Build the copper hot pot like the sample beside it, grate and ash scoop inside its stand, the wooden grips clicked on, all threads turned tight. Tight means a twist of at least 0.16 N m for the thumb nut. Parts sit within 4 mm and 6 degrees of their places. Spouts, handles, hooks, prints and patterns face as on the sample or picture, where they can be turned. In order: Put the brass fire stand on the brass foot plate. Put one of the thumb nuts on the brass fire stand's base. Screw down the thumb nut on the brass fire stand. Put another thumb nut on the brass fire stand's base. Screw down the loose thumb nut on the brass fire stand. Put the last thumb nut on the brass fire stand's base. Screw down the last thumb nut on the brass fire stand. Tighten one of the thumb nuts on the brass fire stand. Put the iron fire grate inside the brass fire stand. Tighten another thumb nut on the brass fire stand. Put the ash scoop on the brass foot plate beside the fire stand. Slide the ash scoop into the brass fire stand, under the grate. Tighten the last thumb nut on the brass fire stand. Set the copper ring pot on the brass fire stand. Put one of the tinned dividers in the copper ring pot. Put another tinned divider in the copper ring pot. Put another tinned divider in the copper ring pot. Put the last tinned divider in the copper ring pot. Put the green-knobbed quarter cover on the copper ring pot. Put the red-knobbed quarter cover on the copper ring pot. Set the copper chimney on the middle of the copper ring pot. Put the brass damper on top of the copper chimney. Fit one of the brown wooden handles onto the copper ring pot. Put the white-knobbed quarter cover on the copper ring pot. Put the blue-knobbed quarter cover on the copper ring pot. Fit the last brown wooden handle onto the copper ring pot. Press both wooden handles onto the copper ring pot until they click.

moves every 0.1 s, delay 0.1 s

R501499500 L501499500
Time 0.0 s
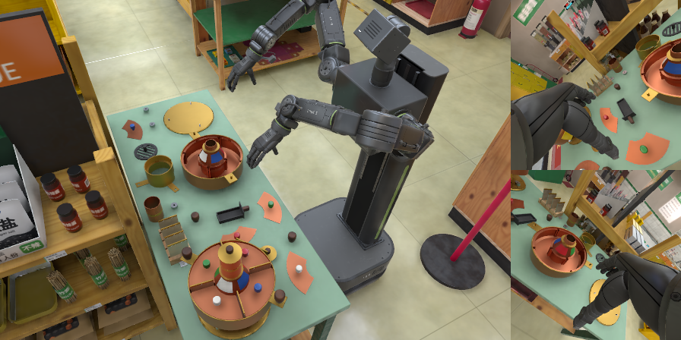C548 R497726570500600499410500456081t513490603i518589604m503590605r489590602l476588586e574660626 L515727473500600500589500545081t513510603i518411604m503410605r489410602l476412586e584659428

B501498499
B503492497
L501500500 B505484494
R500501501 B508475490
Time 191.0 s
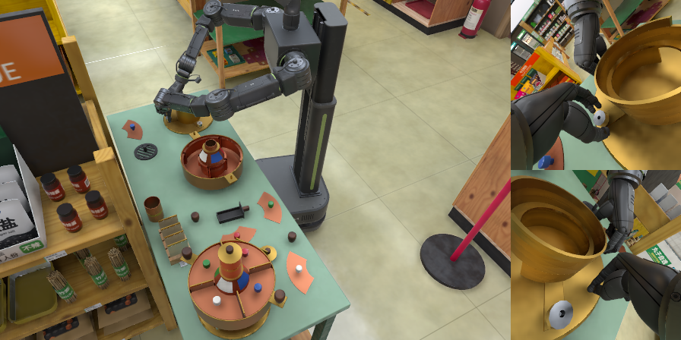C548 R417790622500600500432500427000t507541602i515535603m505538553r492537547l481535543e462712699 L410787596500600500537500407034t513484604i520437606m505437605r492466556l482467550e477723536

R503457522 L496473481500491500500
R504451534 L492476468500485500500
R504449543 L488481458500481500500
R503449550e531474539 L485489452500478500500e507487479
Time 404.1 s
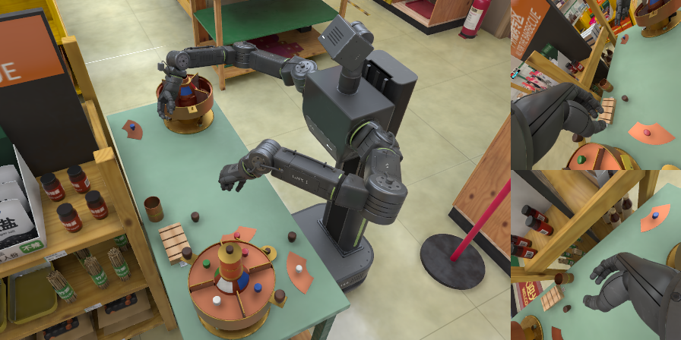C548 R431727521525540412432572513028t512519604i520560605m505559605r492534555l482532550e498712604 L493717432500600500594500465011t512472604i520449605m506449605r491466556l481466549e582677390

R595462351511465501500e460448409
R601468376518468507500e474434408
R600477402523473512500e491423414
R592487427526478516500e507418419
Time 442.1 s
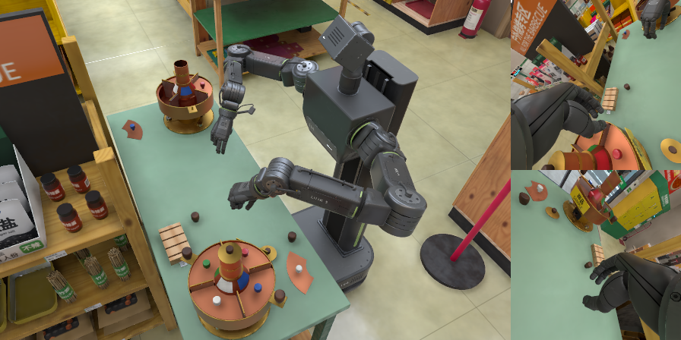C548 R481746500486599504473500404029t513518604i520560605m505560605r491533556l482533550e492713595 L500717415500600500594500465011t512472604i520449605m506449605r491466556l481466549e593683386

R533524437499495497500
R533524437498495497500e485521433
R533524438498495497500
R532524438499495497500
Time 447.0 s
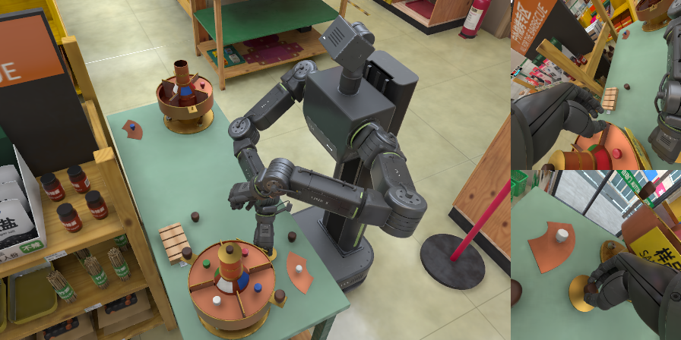C548 R519787421500600500494500400014t513523604i520550606m505549605r491533556l482533550e499740517 L501717415500600500594500465011t512472604i520449605m506449605r491466556l481466549e593682386

Rt501512497i499495498m500496498r500500497
Ri499494498l500500498
Rr500500498
Rr500500498l500500498
hold
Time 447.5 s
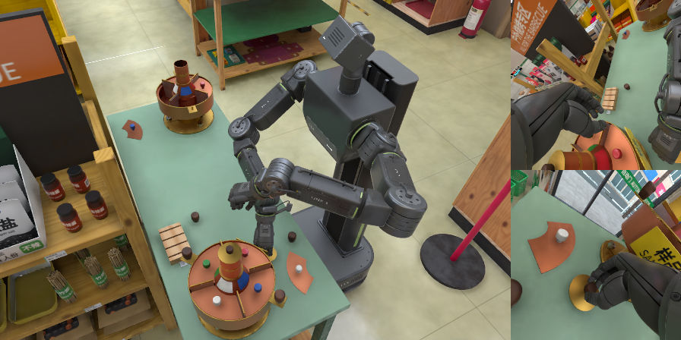C548 R519787421500600500494500400012t513525604i520550605m506549605r491533552l482534547e499740517 L501717415500600500594500465011t512472604i520449605m506449605r491466556l481466549e593682386

Rr500500498l501501498
R500496502
R499490504r500501498l500501498
R495482512499502500500
R489474524500504500500
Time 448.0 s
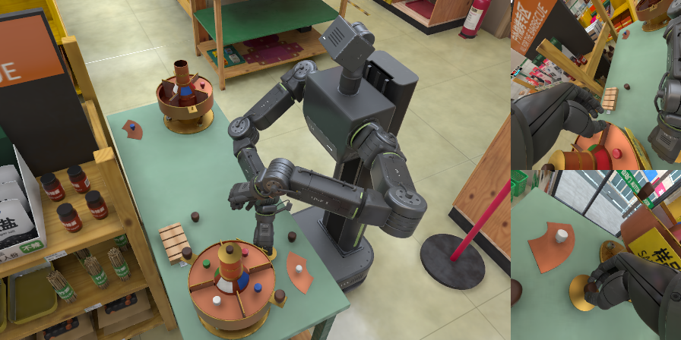C548 R519786422500600500494500400012t513525604i520550605m506549605r492534549l482535544e499740517 L501717415500600500594500465011t512472604i520449605m506449605r491466556l481466549e593683386

R482469537500507500500r500501499l500500499
R476467549500509500500e473487542
R473467556500510500500e473486550
R471467560500511500500e475485554
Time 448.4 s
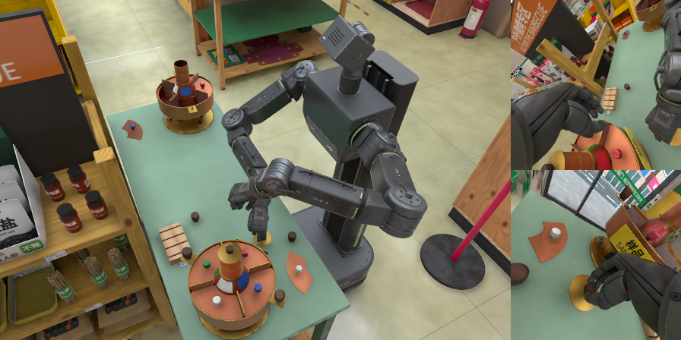C548 R513777433500600500486500401012t513525604i520550605m506549605r492535548l482535543e493737526 L500717415500600500594500465011t512472604i520449605m506449605r491466556l481466549e593682386

R470468561500511500500r500501499e479485556
R470470562501511500500e480478558
R470470562501511500500e482470559
R470470562501511500500e486469561
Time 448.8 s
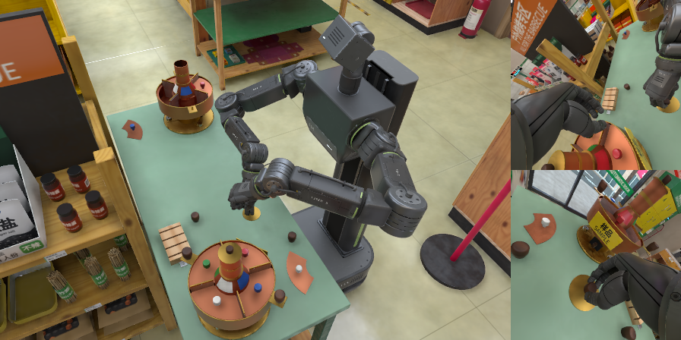C548 R503766455500600499473499404012t513525604i520550605m506549605r492536547l482535543e484730549 L500717415500600500594500465011t512472604i520449605m506449605r491466556l481466549e593682386

R470471563501511500500e493473562
R470471563501512500500e499477563
R469472563501512500500e504476565
R469472562501512500500
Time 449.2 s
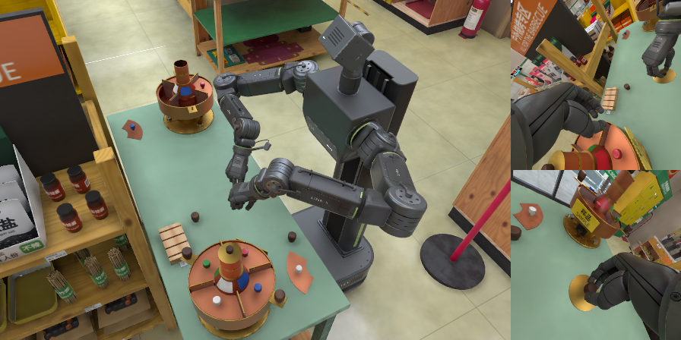C548 R495758472500600499462499407012t513525604i520550605m506549605r492536547l482535543e483724564 L500717415500600500594500465011t512472604i520449605m506449605r491466556l481466549e593683386

R469472562500511500500
R470471562500511500500 L501499501
R470472563500511500500
R470472563501511500500
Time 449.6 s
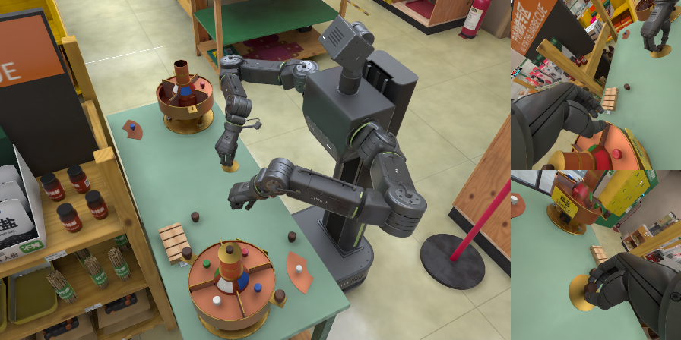C548 R484748494500600499450499414012t513525604i520550605m506549605r492536547l482535543e489715590 L500717415500600500594500465011t512472604i520449605m506449605r491466556l481466549e593683386

R470472563501512500500
R469471562501512500500
R469471562501512500500
R470471562500511500500
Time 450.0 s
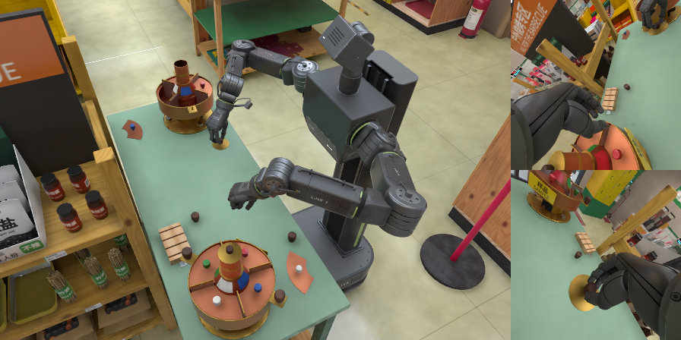C548 R476741512500600499440499420012t513525604i520550605m506549605r492536547l482535543e497710603 L500717415500600500594500465011t512472604i520449605m506449605r491466556l481466549e593683386

R470472562500511500500
R470472562500511500500
R470472562501512500500
R470472561501512500500
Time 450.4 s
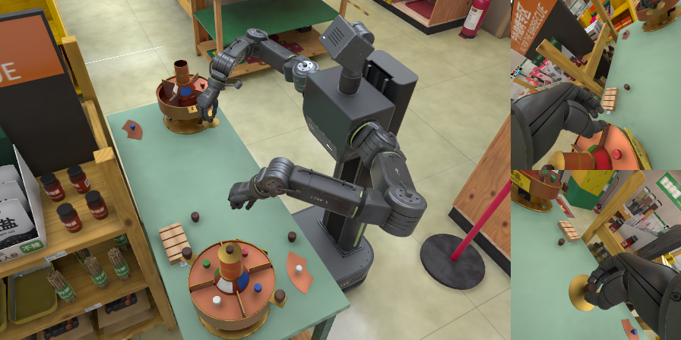C548 R466732532500600499431499428012t513525604i520550605m506549605r492536547l482535543e510704615 L500717415500600500594500465011t512472604i520449605m506449605r491466556l481466549e593683386

R471472561501512500500
R471472561500511500500
R471472561500511500500
R471472561500511500500t502511497
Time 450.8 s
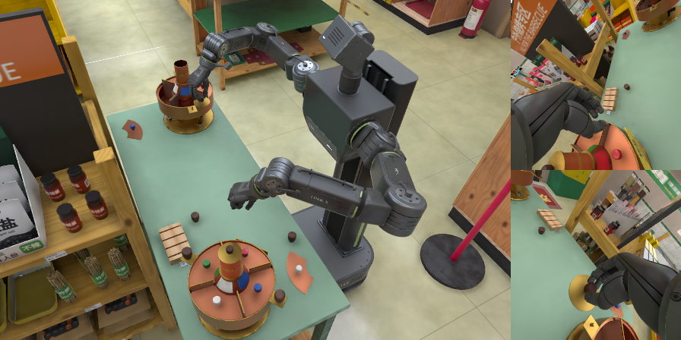C548 R456723552500600499422500437012t513525604i520550605m506549605r492536547l482535543e519701621 L500717415500600500594500465011t512472604i520449605m506449605r491466556l481466549e593683386

R470473562501512500500
R470474562501512500500
R470476562501512501500
R470478562501512501500
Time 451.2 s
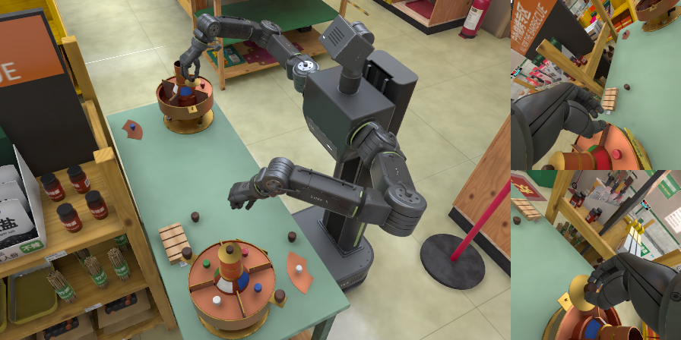C548 R446715572501600499415500448012t513525604i520550605m506549605r492536547l482535543e522700623 L500717415500600500594500465011t512472604i520449605m506449605r491466556l481466549e593683386

R473482557501511501500
R477487548501509500500e493498495
R481491539501507500500e492499495
R484494534501507500500
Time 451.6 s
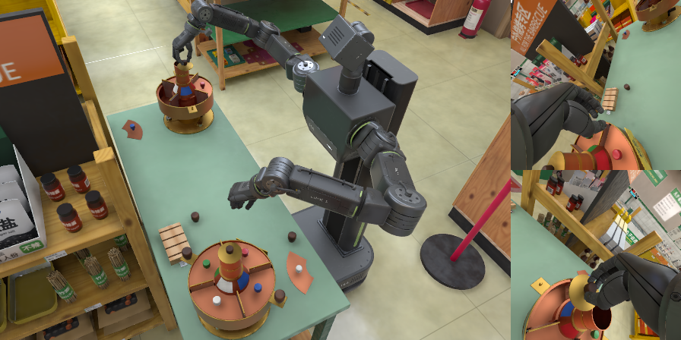C548 R438709590500600499409500458012t513525604i520550605m506549605r492536547l482535543e521700622 L500717416500600500594500465011t512472604i520449605m506449605r491466556l481466549e593683386

R485499533501507500500
R485505532501507500500
R488510526e494504497
R492513517500503500500e498503499
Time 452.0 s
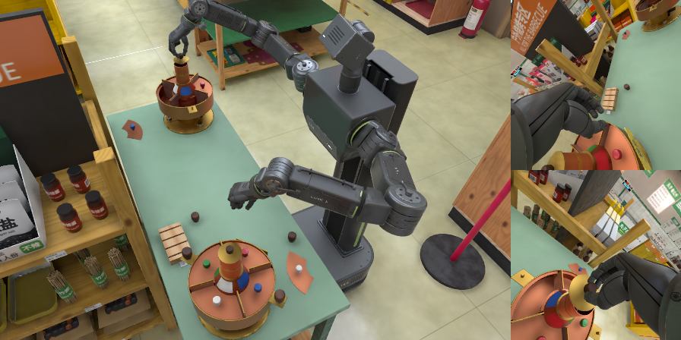C548 R432710602500600499406500465012t513525604i520550605m506549605r492536547l482535543e519700621 L500717416500600500594500465011t512472604i520449605m506449605r491466556l481466549e593682386

R497510509e501501500
Re501499500
Re500499500
Re499500499
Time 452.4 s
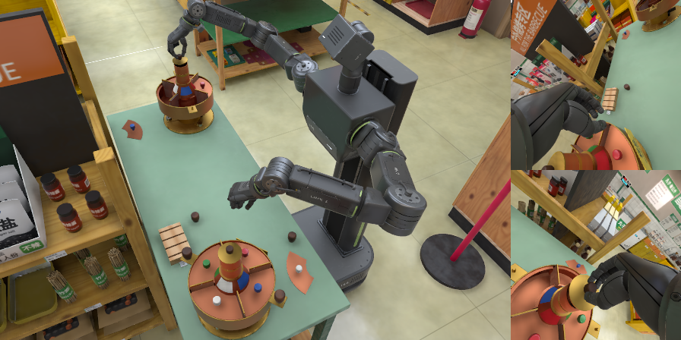C548 R431713605500600499406500466012t513525604i520550605m506549605r492536547l482535543e519700621 L500717416500600500594500465011t512472604i520449605m506449605r491466556l481466549e593682386

Re499500499
Re499500499
Re499500499
Re499500499
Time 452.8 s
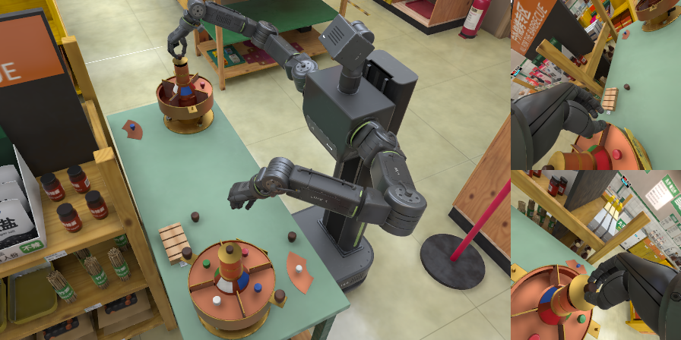C548 R431713604500600499406500466012t513525604i520550605m506549605r492536547l482535543e519700621 L500717416500600500594500465011t512472604i520449605m506449605r491466556l481466549e593682386

Re499500499
Re499500499
Re498500499
Re498500499
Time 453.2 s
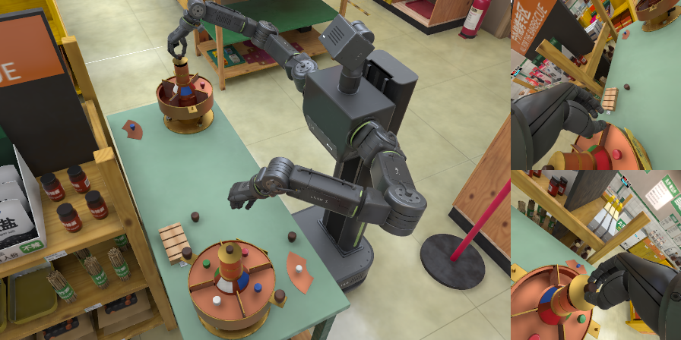C548 R431713604500600499406500466012t513525604i520550605m506549605r492536547l482535543e519700621 L500717416500600500594500465011t512472604i520449605m506449605r491466556l481466549e593682386

Re498500499
Re499500499
Re499500499
Re499500499
